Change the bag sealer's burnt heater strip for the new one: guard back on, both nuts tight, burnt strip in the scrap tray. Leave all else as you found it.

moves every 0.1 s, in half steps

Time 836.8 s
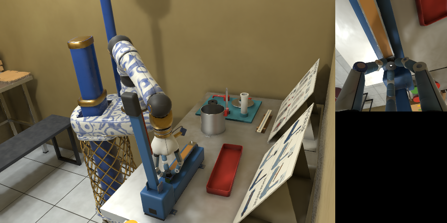C527 R484657449500600500525500403021t500481646i516509646m483509645e448564516

R497498500500386500500
R497498500498386501500e471512490
R497498500498386501500
R497498500500386500500
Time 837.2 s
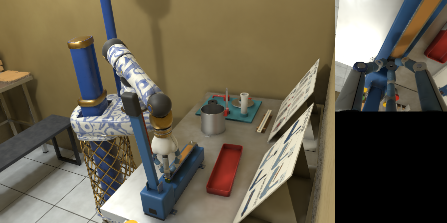C527 R483657449500600500592500462021t500482645i517508646m484509645e442566514

R497498500501386502500
R497498500501386502500
R497498500500386500500e474518490
R497498500500386500500
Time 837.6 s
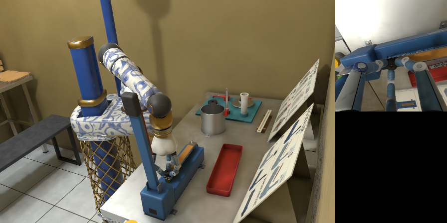C527 R483657449500600501591500542021t500482645i516509646m483510646e438569512

R498498501498386501500
R498498501498386501500t500509496i487489492
R498498501500388500500e477520491
R498498501500404500500
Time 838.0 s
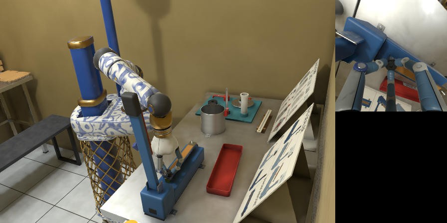C527 R483657449500600500531500595021t500482646i515509646m482509646e434573510

R497500500500426500500
R498500501500458500500
hold
hold
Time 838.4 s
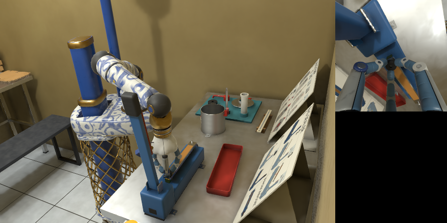C527 R483657449500600500496500600021t500482646i515508645m482509646e432575509

hold
R498500501500516500500t500505498i494495497m508496497
R498500501500534500500t500501500i499500500m501500500
R500500500501568502500t500499500i501501500m499500500
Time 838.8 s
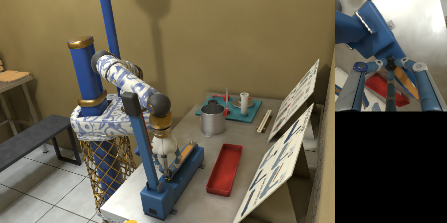C527 R483657449500600500507500600023t500481646i516508646m481510646e432574509

R501502502501596502500t500498500i501501500m499500500e515488506
R501500502500608500500t500497500i502502500m499500500
R500500500500612500500t500497500m498501500
R500500500500612500500m498501499
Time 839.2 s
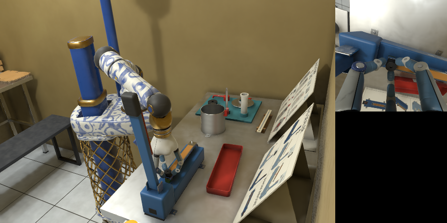C527 R483657449500600500572500569028t500478646i518510646m479511647e436571511

R502500499500612500500i502501500
R500498500499610498500t500499500i502501500m500500499e518486509
R501498502499610498500m501500500
R498500501502610499500i501501500m500500501
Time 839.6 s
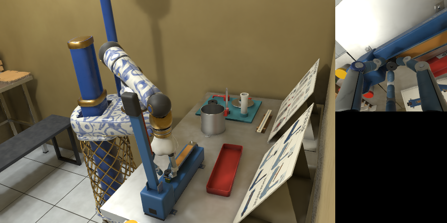C527 R483657449500600500600500495031t500477646i520511646m479511645e440567513

R500500500502610499500t500499500i501501500
R500500500500612500500
R501498502500612500500m500501500e522488508
R500498500500610500500t500499500
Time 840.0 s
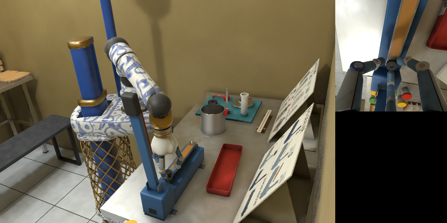C527 R483657449500600500573500432032t500476646i521512646m478512646e446564515

R499500498500610500500
R500500500500612500500
R501500502499610498500
R500498500499610498500e519492508
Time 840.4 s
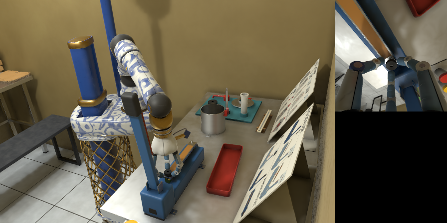C527 R483657449500600500491500400033t500475646i521512646m479513646e451562517

R500498500500610500500
R500500500502612499500
R501500502500610500500
R500500500500610500500i501501500
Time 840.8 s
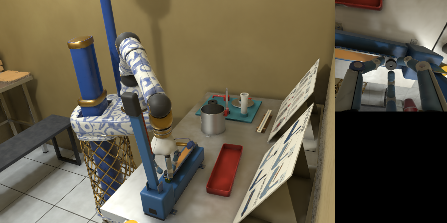C527 R483657449500600500422500438033t500475646i521512646m479513646e456561518

R500500500500610500500e521498506
R500500500499610498500
R500500500499608498500t500502500i499499500m502499500
R501498502500594500500t500504500i497498500m504498500
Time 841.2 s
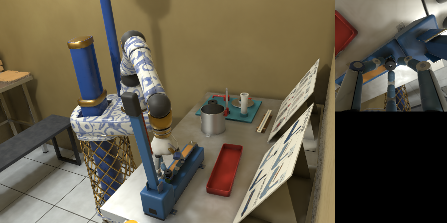C527 R483658449500600500401500513033t500475646i522512646m479512646e461561520

R501500502500572500500
R500500500500540500500t500504500i497498500m504498500
R500500500500514500500t500504500i497498500m503498500
Rt500499500i500501500m500499500
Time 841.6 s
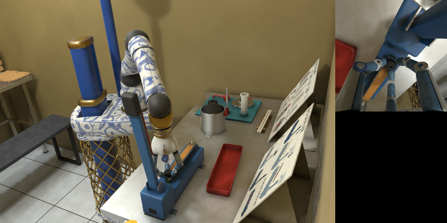C527 R483658449500600500411500546025t500480646i518510646m483510647e464561521

Rt500503498i496498498m505497497
R500500500500492500500t500506497i492496496m509494495
R500500500500454500500t500506498i493496497m507496497
R500498500501412502500t500506498i493496497m508495497e475502492
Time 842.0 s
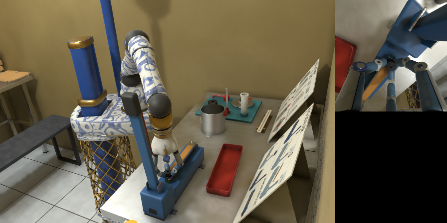C527 R483658449500600500409500541022t500480646i516510645m484509646e463561521

R500498500500390503500t500507497i492494496m510495495
R500498500500386500500t500509496i491493495m511494494
R500498500500386500500t500510495i489492494m513494493
R500498500500384500500t500511495i488492493m514493492
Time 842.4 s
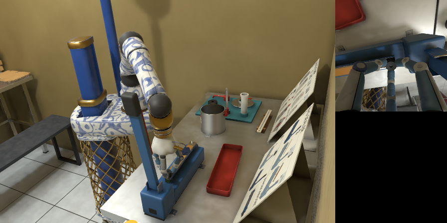C527 R483658449500600500411500455021t500481645i516510645m484509646e458561519

R500498500500386500500e470504491
R500498500500386500500
R500498500500386500500i488491493
R500498500500384500500
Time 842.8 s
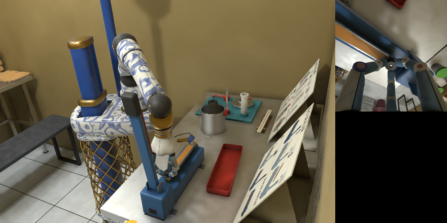C527 R483658449500600500463500407021t500481645i516510645m485509645e452562517

R500498500500384500500e471508490
R500496500500386500500
R501496502500388500500
R501498502500386500500e474512490
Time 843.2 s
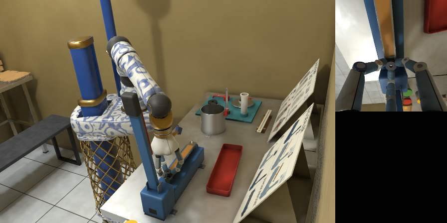C527 R484657449500600500553500415021t500481645i516509645m485509645e447564515

R500498500500386500500
R500496500498386501500
R500498500498386501500e474514490
R498498501501386502500
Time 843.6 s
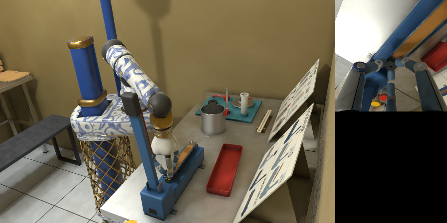C527 R484657449500600500598500482021t500481645i516509645m485509645e441567513

R498498501501386502500
R500496500500384500500
R500496500500386500500e477518491
R500498500500386500500
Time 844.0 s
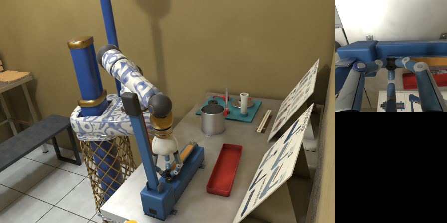C527 R484657449500600501580500560021t500481645i516509645m485509645e437570511

R500498500500386500500
R500496500500390500500t500508497i491493495m510494495
R500498500500406500500t500503499i497498499m504498499e482516494
R500498500499434498500t500499500i501500500m499500500
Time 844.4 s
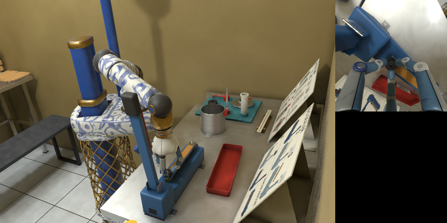C527 R484657449500600501515499599022t500481646i516510645m484509646e433574509

R500498500500504500500t500499500i501500500m499501500
R500498500500572500500t500498500i502500500m499501500
R500500500500608500500t500498500i502501500e515484509
R498500501500616500500m499500499
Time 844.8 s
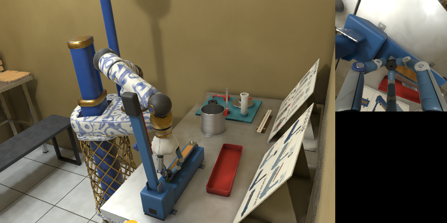C527 R484657449500600500537500593026t500479646i519510646m482511646e435572510

R500500500500616500500
R500498500500614500500i500500499
R500498500500614500500m499500500e518484509
R500498500500614500500t500499500i501500500m498501500
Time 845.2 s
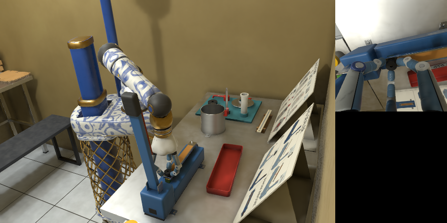C527 R484657449500600500594500535027t500478646i519511645m482511645e439568512

R500500500500614500500t500498500i502501501m498501501
R500500500500614500500m498501501
R500500500499614498500t500498501i502501501m498501501
R500498500499614498500e519488510
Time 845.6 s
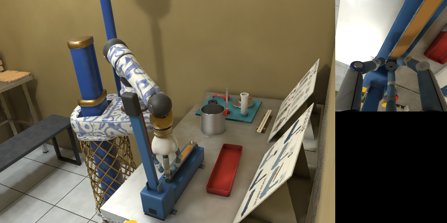C527 R483657449500600500584500445032t500476646i521512646m480512646e444565514

R498498501502614499500
R498500501502612499500
R500500500500614500500
R500500500500614500500
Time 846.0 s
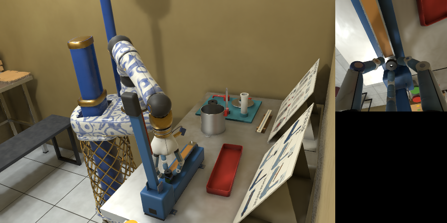C527 R483657449500600500526500404033t500475647i521512646m479512646e449563516

R500498500500614500500e522492508
R500498500499614498500
R500500500499612498500
R501500502500612500500
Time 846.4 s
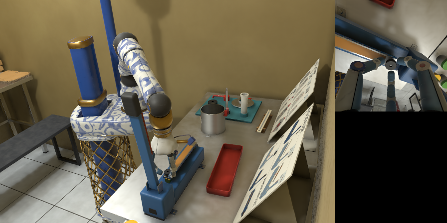C527 R483657449500600500446500416033t500475647i521512646m479512646e454561518

R500500500500614500500
R500500500500614500500e521498506
R500500500500614500500
R498500501500612500500t500503500i498499500m502499500
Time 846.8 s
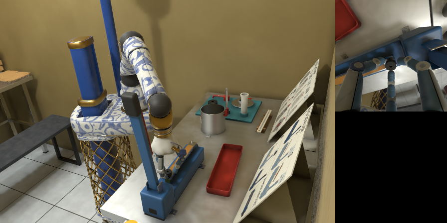C527 R483657449500600500400500493033t500475647i521512646m479512646e459561519

R501498502500594500500t500505500i496498500m504498500
R500498500499572498500t500505500
R500500500500540500500t500504500i496498500m504498500
R500500500500514500500t500502499i499499499m501499499
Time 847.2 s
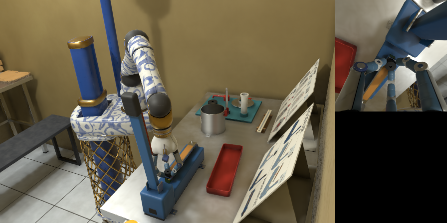C527 R483657449500600500410500543026t500479647i518510646m482511646e463561521

Rt500506497i494497497m506496497
Rt500510495i489494494m511493494
R500500500500492500500t500511495i488493494m513492493
R498498501500454500500
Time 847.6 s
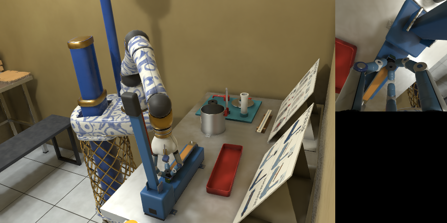C527 R483657449500600500409500541021t500481646i515510645m484510645e463561521

R498498501500412500500
R500498500500390500500t500511495i489493494m513493493e470500491
R500498500498386501500i488492494m514493493
R500498500498386501500
